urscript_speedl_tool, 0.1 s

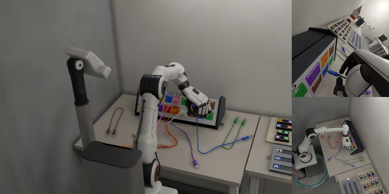R 209 1093 1652, -6 100 -7, 91 3 -41, 4, tips 25 48 155, 26 85 157, 9 62 105, -14 57 94, -30 56 85. Base. Camera 1178, -3 50 87, 100 7 0

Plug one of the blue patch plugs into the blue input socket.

speedl(in_tool([0.000, 0.000, 0.000, 0.00, 0.00, 0.00]), a=5)
rq_move(255)
set_thumb([0.001, 0.017, 0.000])
set_index([-0.001, -0.018, 0.000])
set_middle([0.000, 0.000, 0.000])
set_ring([0.000, 0.000, 0.000])
set_little([0.000, 0.000, 0.000])
set_base([0.000, 0.000, 0.00])
